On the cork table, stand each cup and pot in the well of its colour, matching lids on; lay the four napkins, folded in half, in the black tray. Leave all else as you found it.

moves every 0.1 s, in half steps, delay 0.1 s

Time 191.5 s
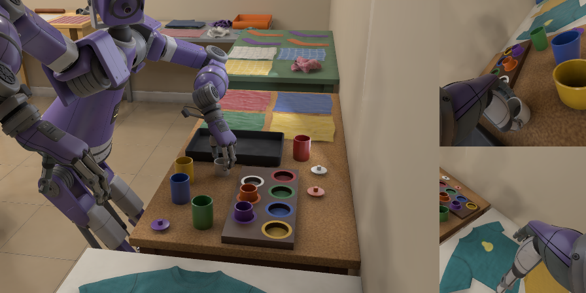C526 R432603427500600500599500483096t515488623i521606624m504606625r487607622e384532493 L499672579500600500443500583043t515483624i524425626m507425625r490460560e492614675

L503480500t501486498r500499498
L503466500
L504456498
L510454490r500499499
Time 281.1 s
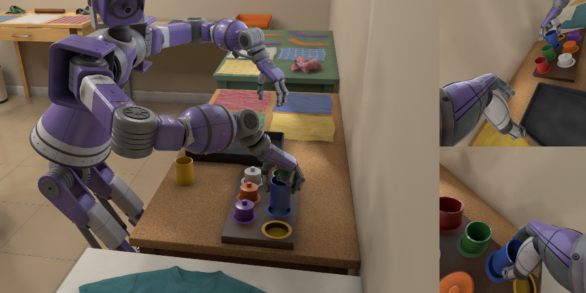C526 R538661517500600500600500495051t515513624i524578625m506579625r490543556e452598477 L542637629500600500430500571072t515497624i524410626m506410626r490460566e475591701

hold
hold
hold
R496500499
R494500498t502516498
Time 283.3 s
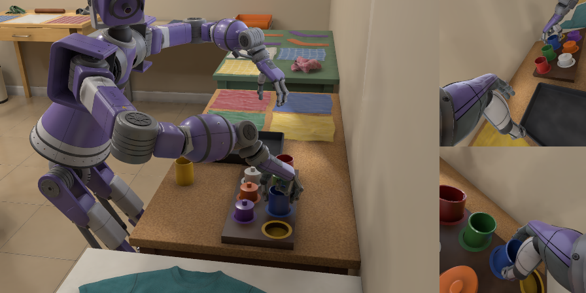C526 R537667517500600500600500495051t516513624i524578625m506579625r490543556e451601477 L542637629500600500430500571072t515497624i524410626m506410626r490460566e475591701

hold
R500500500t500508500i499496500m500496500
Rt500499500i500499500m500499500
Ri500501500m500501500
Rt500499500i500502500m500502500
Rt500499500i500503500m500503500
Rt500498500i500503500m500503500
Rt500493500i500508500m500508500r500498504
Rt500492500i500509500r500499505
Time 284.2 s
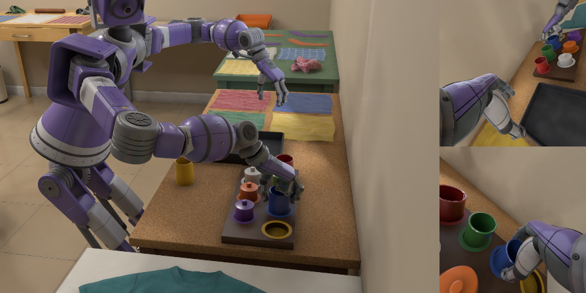C526 R537667517500600500600500495058t516510624i524582625m506583625r490543556e451601477 L542637629500600500430500571072t515497624i524410626m506410626r490460566e475591701

Rt500494500i499507500m500506500r500499505
Rr500499505
Rr500499505
Rr500499504
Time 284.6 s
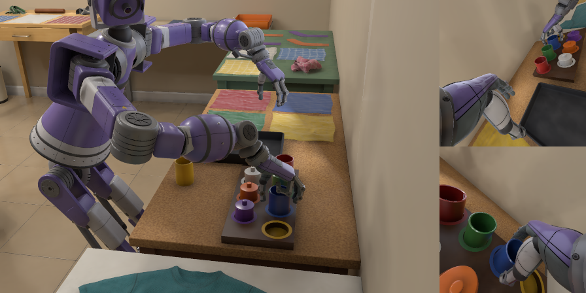C526 R537667517500600500600500495073t515503624i524590625m507590625r490541564e451601477 L542637629500600500430500571072t515497624i524410626m506410626r490460566e475591701

hold
hold
R500490500
R500478500
R500462500
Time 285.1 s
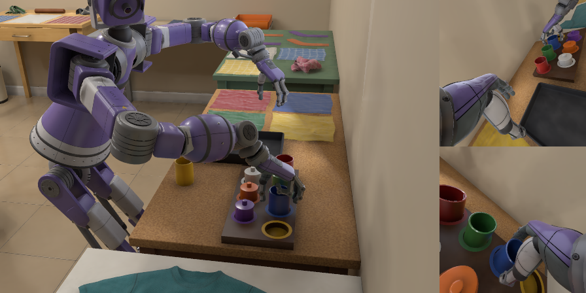C526 R537667517500600500600500495073t515503624i524590625m507590625r490541566e451600477 L542637629500600500430500571072t515497624i524410626m506410626r490460566e475591701

R499450502
R491446506500498500500e492474491
R484450511500494500500e490472490
R475466516499484502500
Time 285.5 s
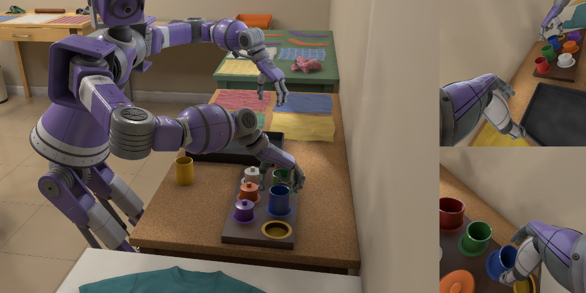C526 R537657517501600500600499496073t515503624i524590625m507590625r490541566e450597476 L542637629500600500430500571072t515497624i524410626m506410626r490460566e475590701

R470482520499474502500
R462492524500468500500
R456498529500464500500
R453502530500464500500
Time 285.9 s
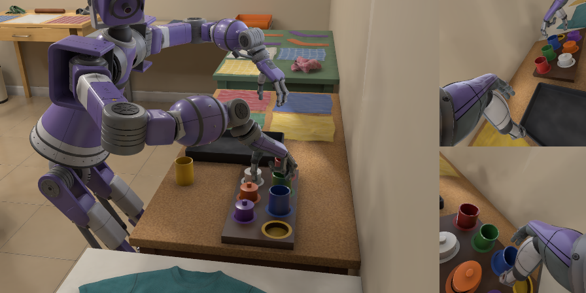C526 R531652521501600499599500512073t515503624i524590625m507590625r490541566e446594473 L542637629500600500430500571072t515497624i524410626m506410626r490460566e475590701

R452502531502464501500
R452502531502466501500
R453500533500466500500
R455502531500466500500
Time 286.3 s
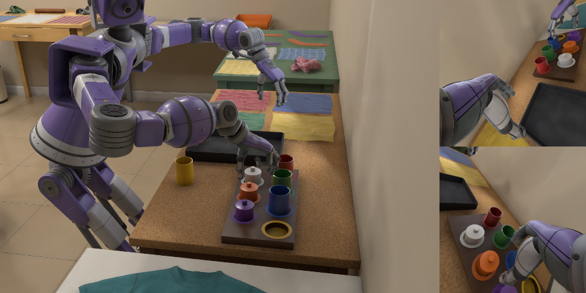C526 R521652528501600500593499536073t515503624i524590625m507590625r490541566e441593471 L542637629500600500430500571072t515497624i524410626m506410626r490460566e475590701

R452502531500464503500
R452502531500464503500
R455500531500464500500e491488496
R453502530500466500500e491490496
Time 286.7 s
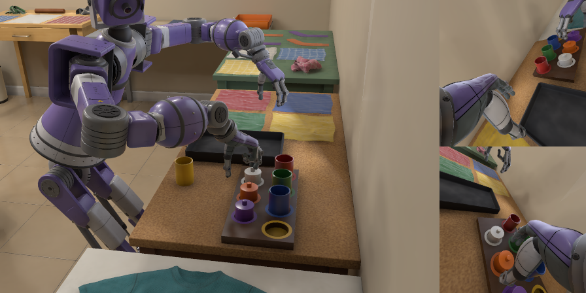C526 R510653535500600500579500561073t515503624i524590625m507590625r490541566e437592469 L542637629500600500430500571072t515497624i524410626m506410626r490460566e475590701

R455502531500466500500
R452502531500466503500
R452502531500464503500
R453502533500466500500
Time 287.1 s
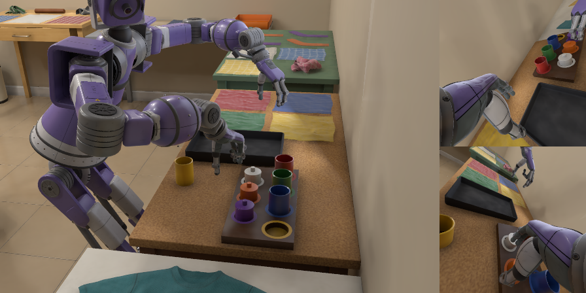C526 R501653541501600500564500577073t515503624i524590625m507590625r490541566e436592469 L542637629500600500430500571072t515497624i524410626m506410626r490460566e475591701

R452504534500466500500
R447504538500466500500
R442506544500464503500
R437506551500464503500
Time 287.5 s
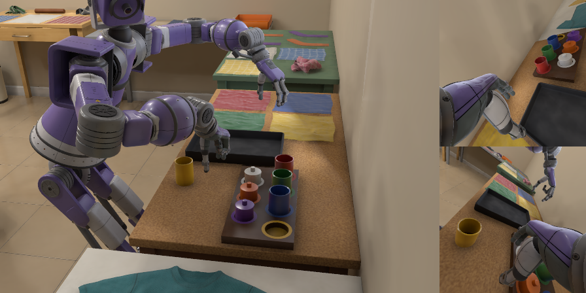C526 R490654549501600500541500591073t515503624i524590625m507590625r490541566e437593469 L542637629500600500430500571072t515497624i524410626m506410626r490460566e475591701

R435508554500466500500
R435508554500466500500e528508513
R439508552500468500500e534506515
R449506545500472500500
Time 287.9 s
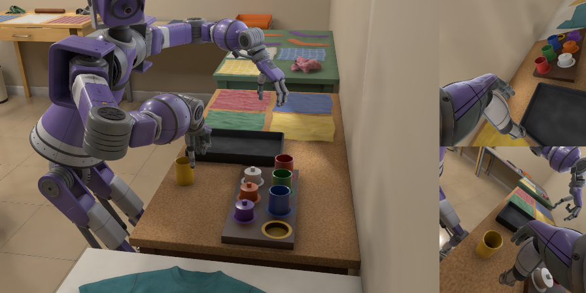C526 R478655558501600500520500598073t515503624i524590625m507590625r490541566e440595471 L542637629500600500430500571072t515497624i524410626m506410626r490460566e475591701

R457506535500478500500
R469504525502484501500
R481504516502490501500
R491502508
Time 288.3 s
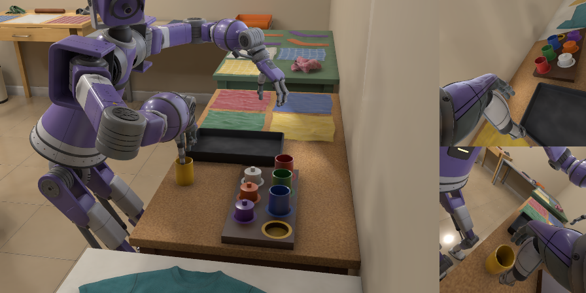C526 R469656566501600500504500600073t515503624i524590625m507590625r490541566e446596473 L542637629500600500430500571072t515497624i524410626m506410626r490460566e475591701

R498500503499498502500
hold
R500500500500500500500
hold
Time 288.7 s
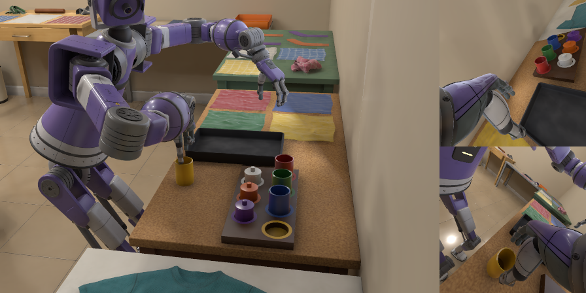C526 R468656567500600499501501600073t515503624i524590625m507590625r490541566e447597474 L542637629500600500430500571072t515497624i524410626m506410626r490460566e475591701

hold
R500508500
R500516500
R502530501
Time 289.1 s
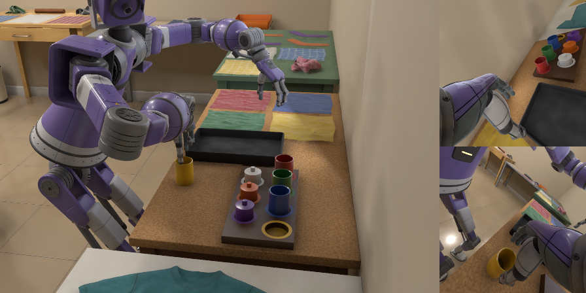C526 R468657567500600500501500600073t515503624i524590625m507590625r490541566e447597474 L542637629500600500430500571072t515497624i524410626m506410626r490460566e475591701

R503538500
R503542500
R503540500
R502532501
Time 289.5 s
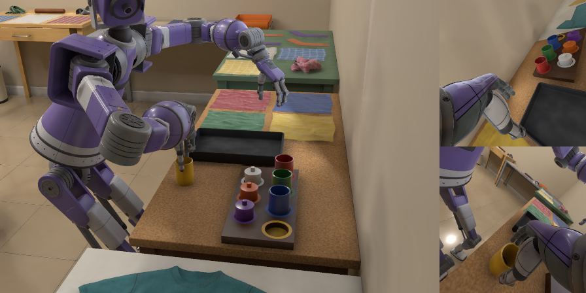C526 R468664567500600500501500600073t515503624i524590625m507590625r490541566e447601475 L542637629500600500430500571072t515497624i524410626m506410626r490460566e475591701

R502522501
hold
hold
hold
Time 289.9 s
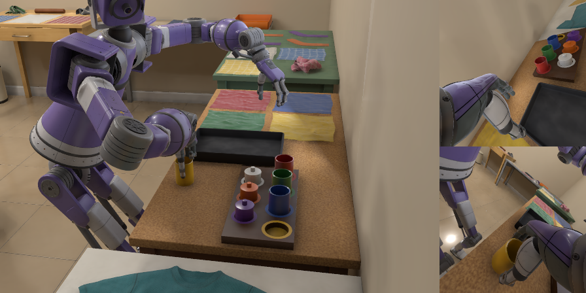C526 R469669567500600500501500600073t515503624i524590625m507590625r490541566e447603475 L542637629500600500430500571072t515497624i524410626m506410626r490460566e475591701

Rt500505500i500495500m500495500
hold
Rt499505500m500495500
Rt499505500i500495500m500495500
Rt500505500m500495500
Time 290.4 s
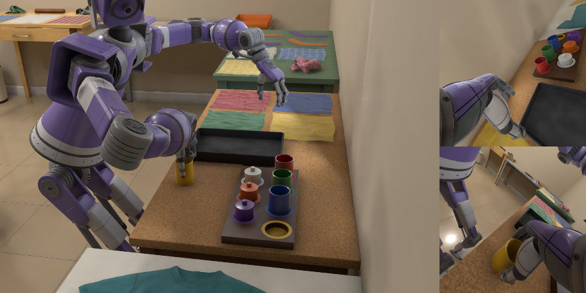C526 R468669567500600500501500600064t515507624i523586625m506586625r490541566e447603475 L542637629500600500430500571072t515497624i524410626m506410626r490460566e475591701

Ri500495500m500495500
Rt500504500i500495500m500495500
Rt500499500i500495500m500495500
Rt500501500i500499500m500499500
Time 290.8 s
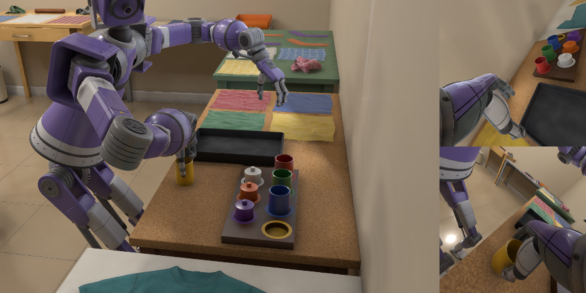C526 R468669567500600500501500600055t515511624i523581626m506580625r490541566e447603475 L542637629500600500430500571072t515497624i524410626m506410626r490460566e475591701

Rt500507499i500498499m500498499r500500499
Rt501515499i500496500m500496499r500500497
Rt501518498i499494499m500493498
Ri499493499r500500497
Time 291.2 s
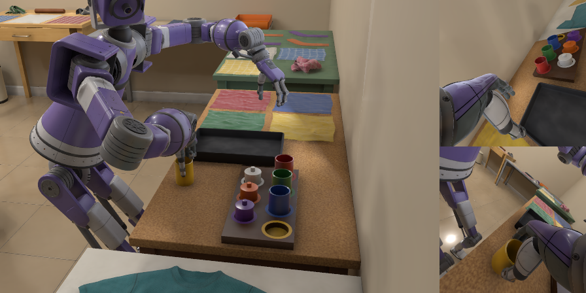C526 R468669567500600500501500600053t515512624i524580625m506579625r490541565e447603475 L542637629500600500430500571072t515497624i524410626m506410626r490460566e475591701

Rt501516498i499491499m500490498r500500497
hold
Rr500500497
Rt501517498m500491498
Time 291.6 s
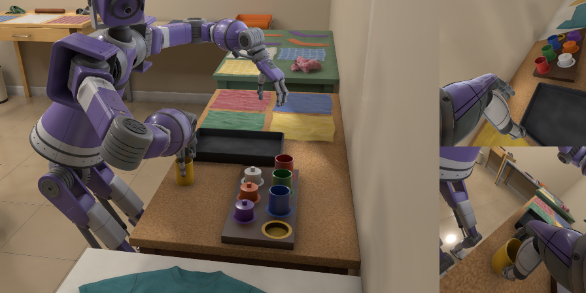C526 R468669567500600500501500600051t515513624i524579625m507579625r490541561e447603475 L542637629500600500430500571072t515497624i524410626m506410626r490460566e475591701

R501496498r500501497
R502486497500502500500
R507472490500504500500
R514460485500506500500r500501498e490470490
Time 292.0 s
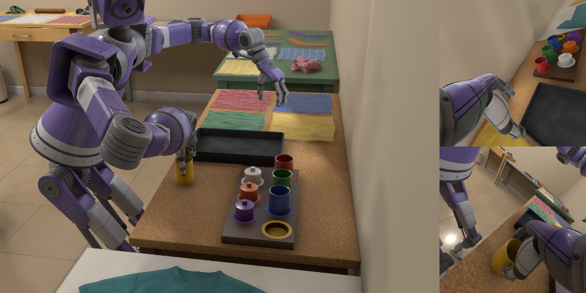C526 R469666567500600500503500600051t515513624i524579625m507579625r490542557e446602475 L542637629500600500430500571072t515497624i524410626m506410626r490460566e475591701

R520456477500510500500e482466484
R524464468500518500500e470470480
R527474460500526500500
R531476455500530500500
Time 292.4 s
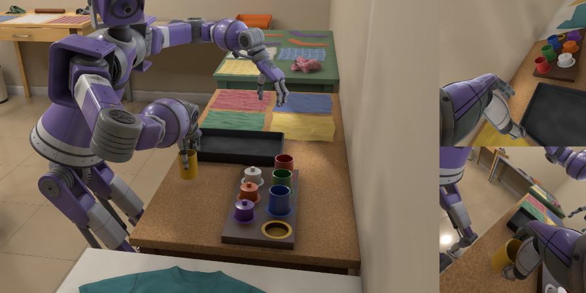C526 R473659561500600500512500599051t515513624i524579625m507579625r490542556e443597472 L542637629500600500430500571072t515497624i524410626m506410626r490460566e475590701

R532478454500530500500
R533478452500530500500
R536478452500530500500
R534478451500530500500
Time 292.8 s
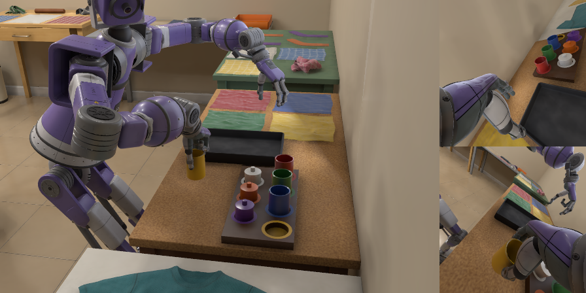C526 R480655552500600500533500594051t515513624i524579625m507579625r490542556e434593468 L542637629500600500430500571072t515497624i524410626m506410626r490460566e475590701

R533478452500530500500
R533476452498530499500
R533478452498530499500
R536478452500530500500
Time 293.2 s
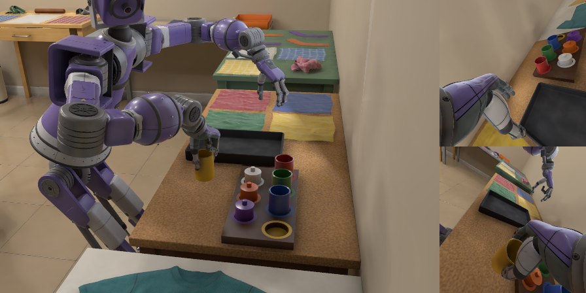C526 R486650542500600500552500585051t515513624i524579625m507579625r490542556e427591466 L542637629500600500430500571072t515497624i524410626m506410626r490460566e475590701

R536482452500530500500
R540488453500530500500
R543492452500530500500
R546496452500530500500
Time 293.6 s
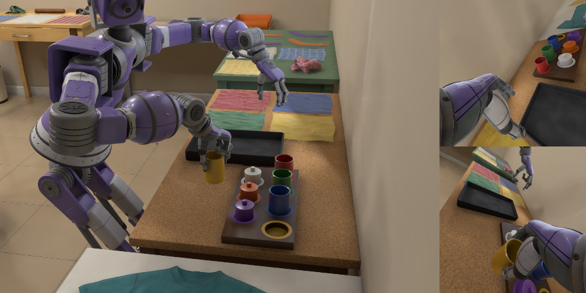C526 R494647532500600500569500572051t515513624i524579625m507579625r490542556e423589466 L542637629500600500430500571072t515497624i524410626m506410626r490460566e475590701

R547498453498530499500
R549500454498530499500
R548498456500530500500
R547498453500530500500e512494501
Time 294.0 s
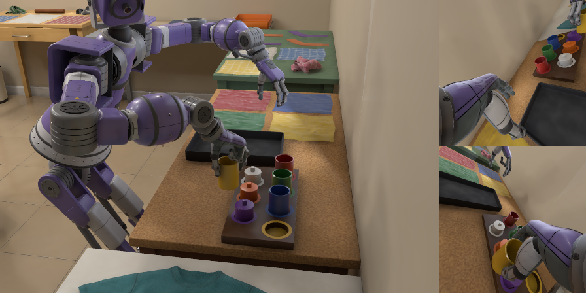C526 R504647522500600500583500556051t515513624i524579625m507579625r490542556e424589466 L542637629500600500430500571072t515497624i524410626m506410626r490460566e475590701

R546498455500528497500
R548498456500528497500
R549500454500530500500
R549500451500530500500
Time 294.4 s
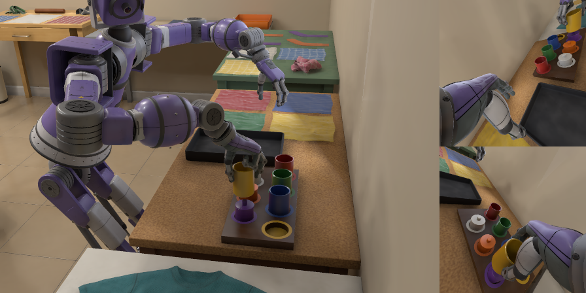C526 R514647513500600500593500537051t515513624i524579625m507579625r490542556e427589466 L542637629500600500430500571072t515497624i524410626m506410626r490460566e475590701

R547498453498530499500
R547498453498532499500
R548498456500530500500
R546500455500530500500
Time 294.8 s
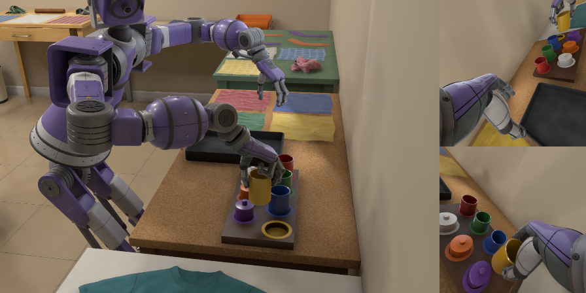C526 R524647503500600500599500516051t515513624i524579625m507579625r490542556e432590467 L542637629500600500430500571072t515497624i524410626m506410626r490460566e475590701

R543502459498528499500
R534506468498524499500e522498507
R522514477498516499500e518498506
R515524484500508500500
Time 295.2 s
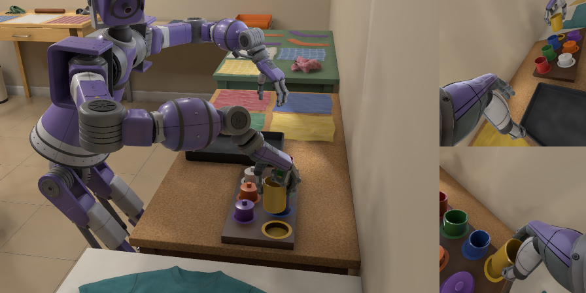C526 R532648495500600500600500497051t515513624i524579625m507579625r490542556e437590469 L542637629500600500430500571072t515497624i524410626m506410626r490460566e475590701

R509532492
R504538498
R503536500
R500536500
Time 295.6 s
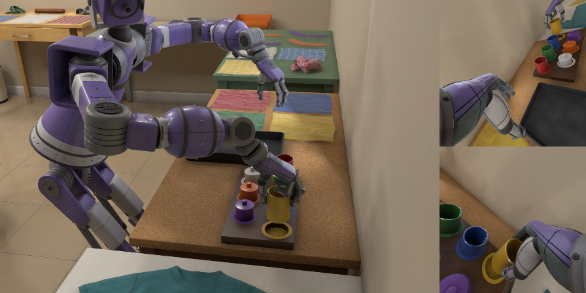C526 R534655494500600500600500496051t515513624i524579625m507579625r490542556e440592470 L542637629500600500430500571072t515497624i524410626m506410626r490460566e475590701

R500532500
R498530499
R500520500
hold
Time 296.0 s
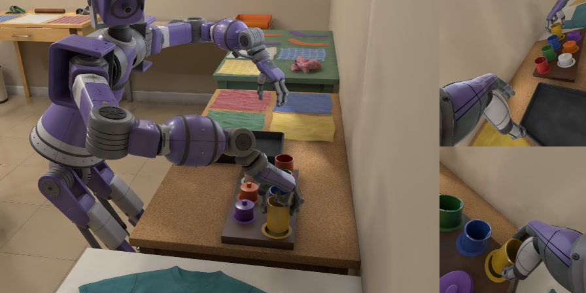C526 R534661494500600500600500496051t515513624i524579625m507579625r490542556e440594471 L542637629500600500430500571072t515497624i524410626m506410626r490460566e475590701

hold
Rt500517498r500501500
hold
R498498499
R496500499
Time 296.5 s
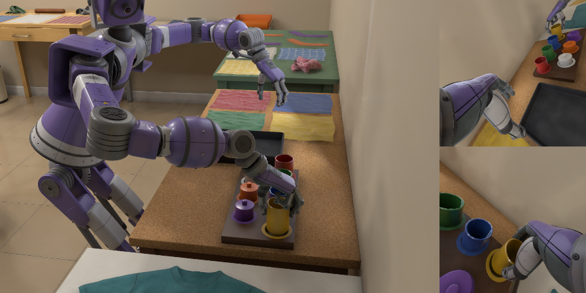C526 R534662494500600500600500496051t515513624i524579625m507579625r490543556e440595471 L542637629500600500430500571072t515497624i524410626m506410626r490460566e475590701

R496502499
R497504500
R500506500
R500506500
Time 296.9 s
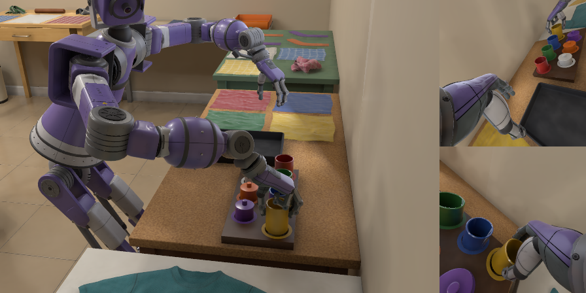C526 R533662494500600500600500496051t515513624i524579625m507579625r490543556e440595471 L542637629500600500430500571072t515497624i524410626m506410626r490460566e475590701

R500506500
R500506500
hold
R500502500
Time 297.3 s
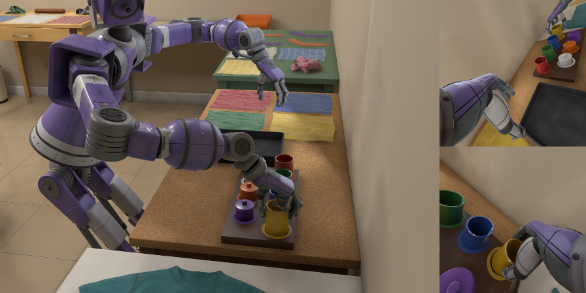C526 R533664494500600500600500496051t515513624i524579625m507579625r490543556e440595471 L542637629500600500430500571072t515497624i524410626m506410626r490460566e475590701

hold
hold
R500504500
R500506500
R500508500
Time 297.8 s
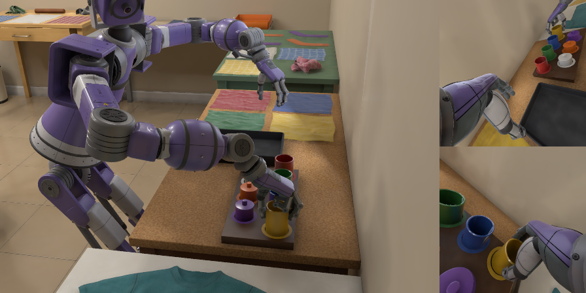C526 R533664494500600500600500496051t515513624i524579625m507579625r490543556e440596471 L542637629500600500430500571072t515497624i524410626m506410626r490460566e475590701

R500508500
R500508500
R500508500
hold
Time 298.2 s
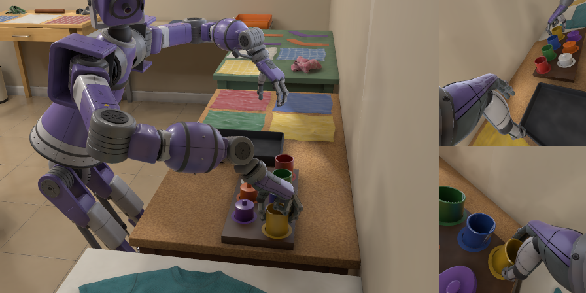C526 R533666494500600500600500496051t515513624i524579625m507579625r490543556e441596471 L542637629500600500430500571072t515497624i524410626m506410626r490460566e475590701

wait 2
Rt501509499i500496499m500496499
Rt500501500i500499500m500499500
R500500500t500499500i500501500m500501500
Rt500498500i500502500m500502500
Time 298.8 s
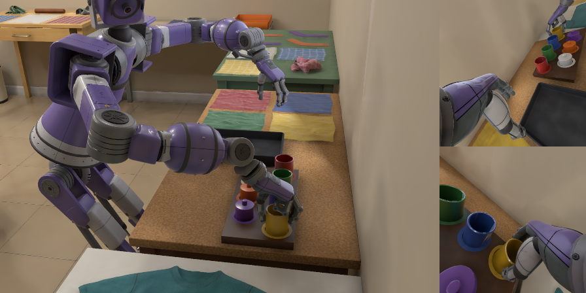C526 R533667494500600500600500496053t515512624i524580625m507579625r490543556e441597471 L542637629500600500430500571072t515497624i524410626m506410626r490460566e475590701

Rt500498500i500502500m500502500
Rt500498500i500503500m500503500
Rt500493500i500508500m500508500r500498504
Rt500493500i500509500m500509500r500497506
Rr500497507
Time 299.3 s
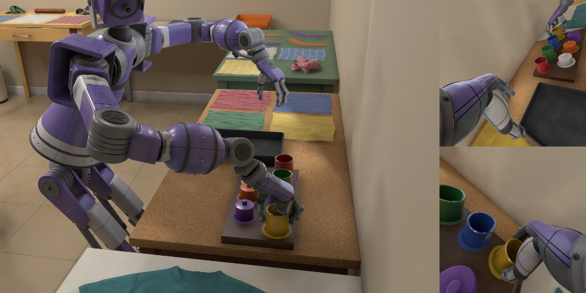C526 R533667494500600500600500496061t515508624i524584625m507584625r490543556e441597471 L542637629500600500430500571072t515497624i524410626m506410626r490460566e475590701

Rr500499506
Rr500500504
Rr500500503
R500496500
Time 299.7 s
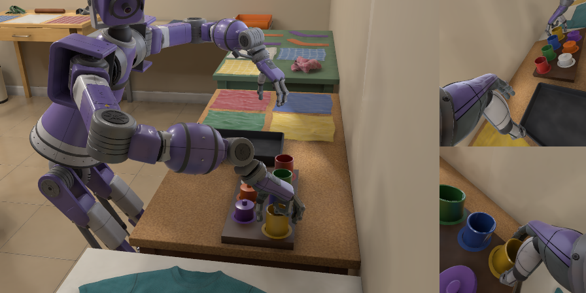C526 R533667494500600500600500496073t515503624i524591625m507591625r490540564e441597471 L542637629500600500430500571072t515497624i524410626m506410626r490460566e475590701

R500488500
R500472500
R500458500
R499448502e492476494
